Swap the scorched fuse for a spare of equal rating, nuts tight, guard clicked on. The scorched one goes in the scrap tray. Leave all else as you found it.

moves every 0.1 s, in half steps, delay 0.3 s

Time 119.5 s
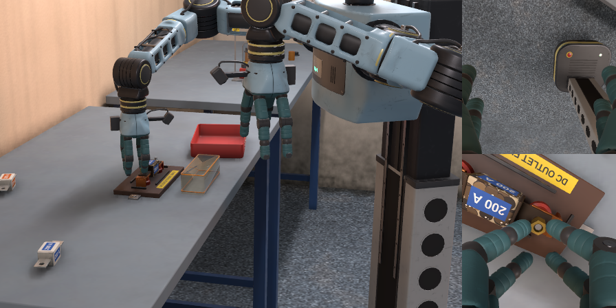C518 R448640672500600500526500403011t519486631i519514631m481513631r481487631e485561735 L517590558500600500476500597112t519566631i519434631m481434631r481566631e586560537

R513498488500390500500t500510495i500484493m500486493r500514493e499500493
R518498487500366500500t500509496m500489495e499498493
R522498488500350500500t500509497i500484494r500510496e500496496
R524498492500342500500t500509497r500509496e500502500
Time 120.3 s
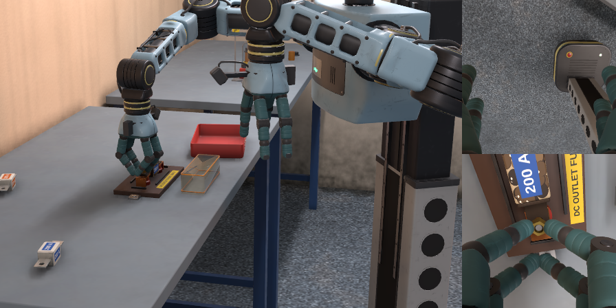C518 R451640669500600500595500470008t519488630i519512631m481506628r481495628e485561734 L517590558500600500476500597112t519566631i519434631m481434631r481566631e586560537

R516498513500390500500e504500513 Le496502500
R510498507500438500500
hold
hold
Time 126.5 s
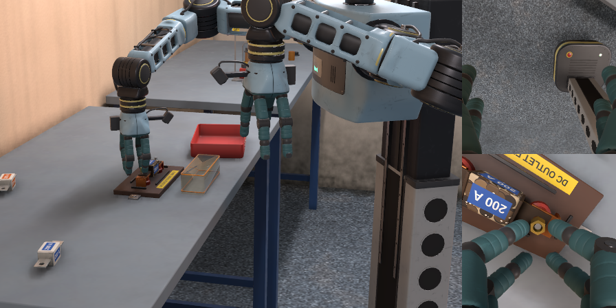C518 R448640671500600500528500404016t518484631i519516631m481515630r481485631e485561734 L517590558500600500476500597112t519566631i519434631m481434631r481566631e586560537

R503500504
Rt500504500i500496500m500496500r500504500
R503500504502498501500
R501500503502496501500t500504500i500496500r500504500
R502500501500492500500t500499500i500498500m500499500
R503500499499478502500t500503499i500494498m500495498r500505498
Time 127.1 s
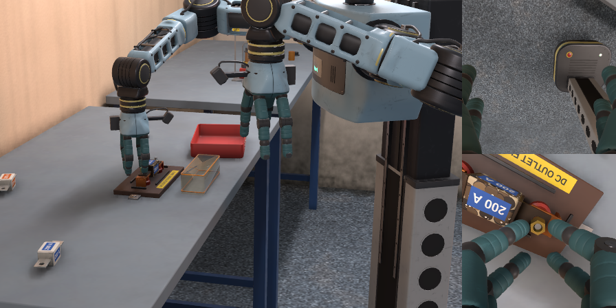C518 R448640672500600500526500403015t518484631i519516631m481515631r481484631e485561735 L517590558500600500476500597112t519566631i519434631m481434631r481566631e586560537

R504500496499454502500t500507497i500488495m500490496r500510496
R508498493500428500500t500511496i500484493m500486494r500514494
R510498489500406500500t500509496r500510495e498500490
R514498489500390500500t500510496i500484493m500491496r500509496e497502492
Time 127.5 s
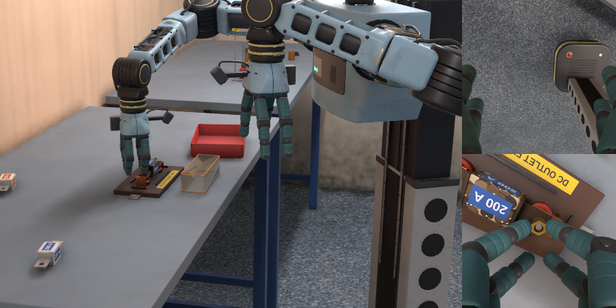C518 R448640672500600500530500405011t518486631i519513631m481512630r481488630e485561734 L517590558500600500476500597112t519566631i519434631m481434631r481566631e586560537

R516498490500382500500e500498496
R516490490500400500500
R515478488500434500500
R520474470500466500500
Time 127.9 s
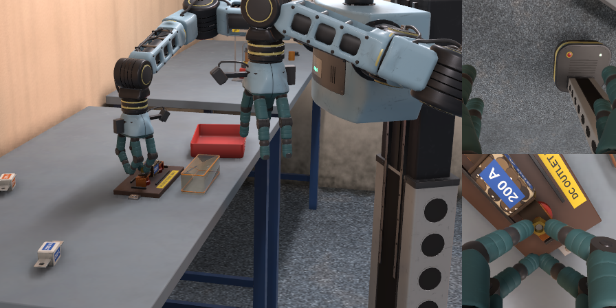C518 R449640670500600500570500428008t519488630i519512631m481506628r481494628e485561734 L517590558500600500476500597112t519566631i519434631m481434631r481566631e586560537

R529482443500484500500
R536500424500490500500
R539514419500492500500
R535526426500490500500e495514435
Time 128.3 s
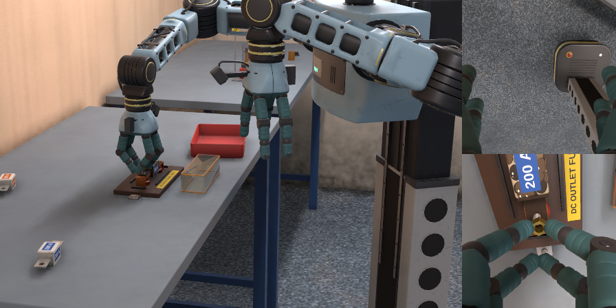C518 R451637667500600500594500465008t519488630i519512631m481506628r481494628e485560733 L517590558500600500476500597112t519566631i519434631m481434631r481566631e586560537

R531532439498490499500
R523536454498490499500
R519538467497492501500
R513538479499492502500
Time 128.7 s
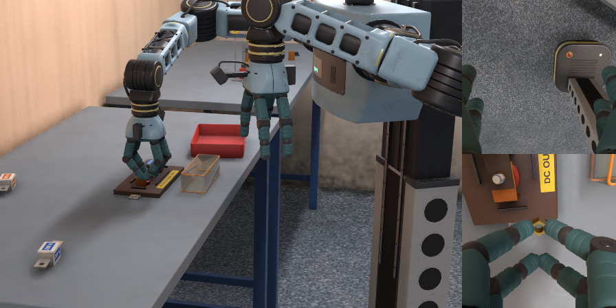C518 R457639655500600501596500470008t519488630i519512631m481506628r481494628e484562723 L517590558500600500476500597112t519566631i519434631m481434631r481566631e586560537

R508536488
R504532496500494500500
R503528499
R504520502
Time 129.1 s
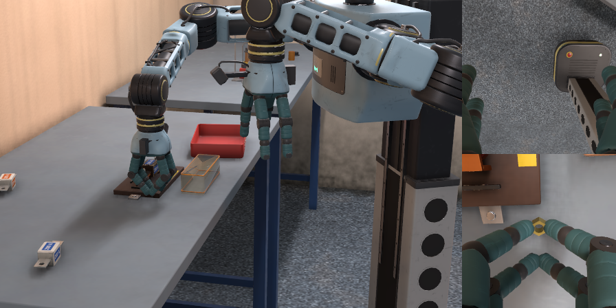C518 R460645648500600500597500476008t519488630i519512631m481506628r481494628e484565717 L517590558500600500476500597112t519566631i519434631m481434631r481566631e586560537

R503512504
hold
hold
hold
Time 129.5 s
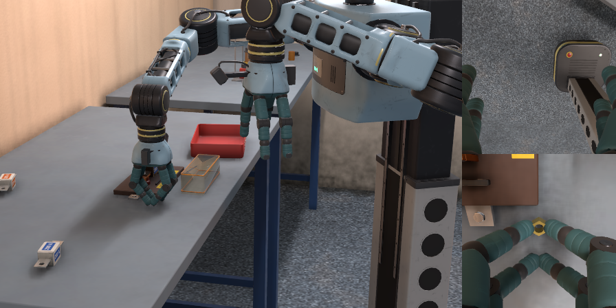C518 R460650647500600500598500478008t519488630i519512631m481506628r481494628e484568715 L517590558500600500476500597112t519566631i519434631m481434631r481566631e586560537

Rt500507498i500488495m500493497r500507497
Rt500502499i500496498m500498499r500502499
Rt500499500i500501500m500501500r500499500
Rt500497500i500503500m500503500r500497500
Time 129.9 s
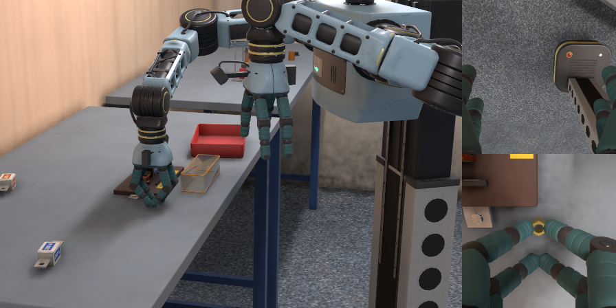C518 R460650647500600500598500478008t519488630i519512630m481506628r481494628e484568715 L517590558500600500476500597112t519566631i519434631m481434631r481566631e586560537

Rt500495500i500505500m500505500r500495500
Rt500482500i500518500m500519501r500481501
Rt500478500i500523500m500521502r500480502
Rt500478500i500523500r500483502
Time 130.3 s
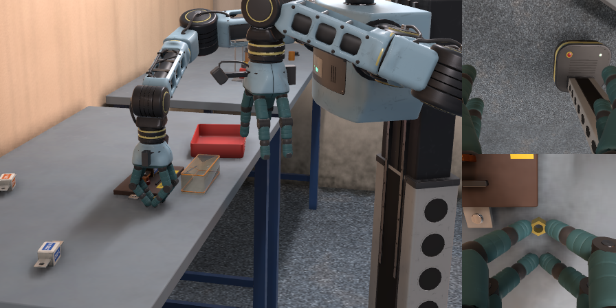C518 R460650647500600500598500478011t519486630i519513630m481508629r481492629e484568715 L517590558500600500476500597112t519566631i519434631m481434631r481566631e586560537

Rt500485499i500518499m500510501r500490501
Rt500499500i500507500m500507501r500493501
Rt500505501i500497501m500506501r500493501
Rt500507501i500493501m500506501r500494501
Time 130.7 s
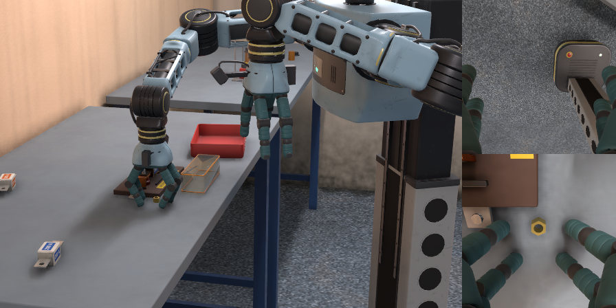C518 R460650647500600500598500478055t519463630i519534630m481526630r481475630e484568715 L517590558500600500476500597112t519566631i519434631m481434631r481566631e586560537

Rt500505501i500493501r500494501
Rm500505501
Rt500503500i500496500m500496500r500504500
Rt500507499i500490499m500488498r500512498
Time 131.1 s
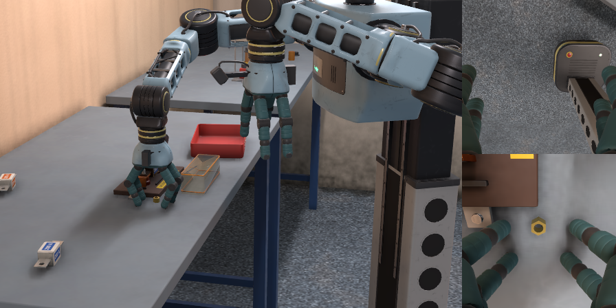C518 R460650647500600500598500478051t519467631i519534631m481530631r481470631e484568715 L517590558500600500476500597112t519566631i519434631m481434631r481566631e586560537

Rt500510498i500486497m500484496r500517496
Rt500506499i500490498m500490498r500510498
Rt500501500i500496499m500499500r500501500
Rt500493502i500509502m500511503r500489503
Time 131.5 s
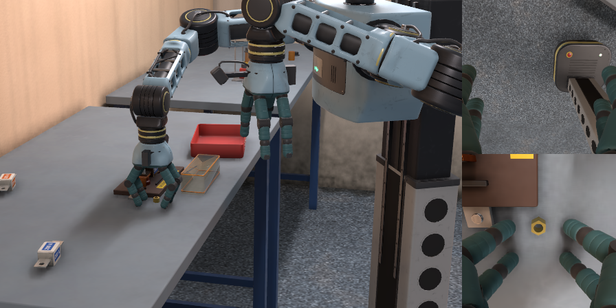C518 R460650647500600500598500478039t519473631i519528631m481526630r481474630e484568715 L517590558500600500476500597112t519566631i519434631m481434631r481566631e586560537

R501496503t500490502i500510502m500512502r500488502
R500478504t500490501
R499456511t500492501m500506501r500494501
R496434534t500499500m500502500r500498500e496460538
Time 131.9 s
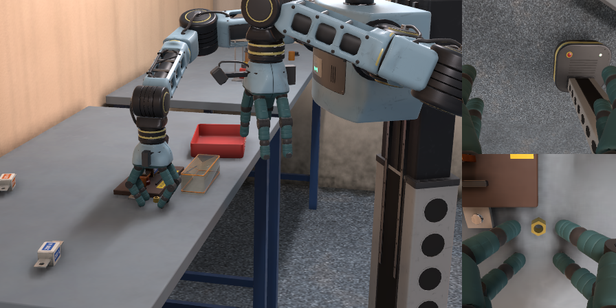C518 R461650647500600500598500478035t519474631i519525630m481524630r481476630e484568715 L517590558500600500476500597112t519566631i519434631m481434631r481566631e586560537

R493424562t500502500e500454563
R489430593e506456590
R487444614e513464603
R484464620t500501500e519476604
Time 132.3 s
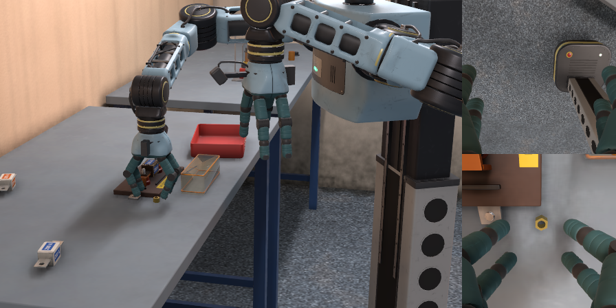C518 R460643650500600500598500478048t519466632i519530631m481531631r481469631e484565718 L517590558500600500476500597112t519566631i519434631m481434631r481566631e586560537

R484478615e524484595
R487492601
R491500589
R492508574
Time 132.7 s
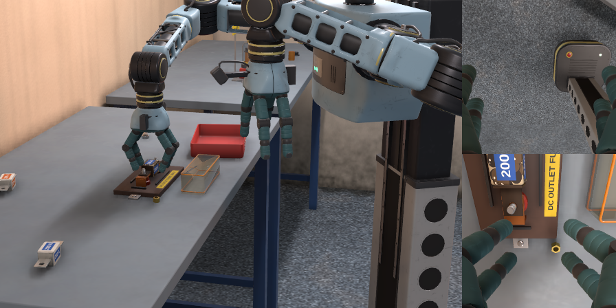C518 R457635667499600499598500478046t519468631i519531631m481531631r481469631e485559733 L517590558500600500476500597112t519566631i519434631m481434631r481566631e586560537

R494518560
R495528540500502500500
R498534521
R500536509
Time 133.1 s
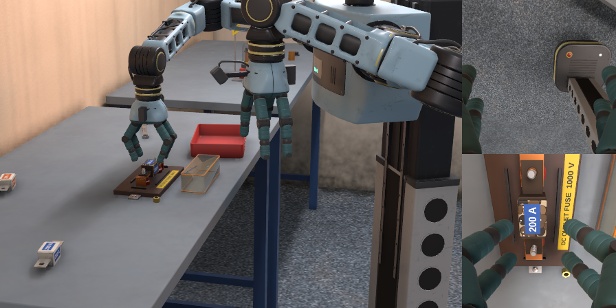C518 R455635681500600500598500478046t519468631i519531631m481531631r481469631e489558746 L517590558500600500476500597112t519566631i519434631m481434631r481566631e586560537

R501534503
R502522501
hold
hold
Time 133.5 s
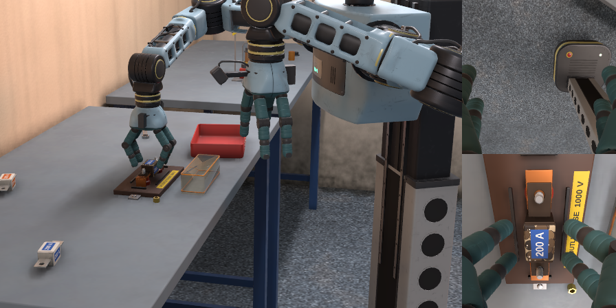C518 R455640684500600500597500477046t519468631i519531631m481531631r481469631e490561748 L517590558500600500476500597112t519566631i519434631m481434631r481566631e586560537

hold
hold
Rt500512500i500489500m500488500r500512500
hold
Rt500502499i500497500m500498500r500503500
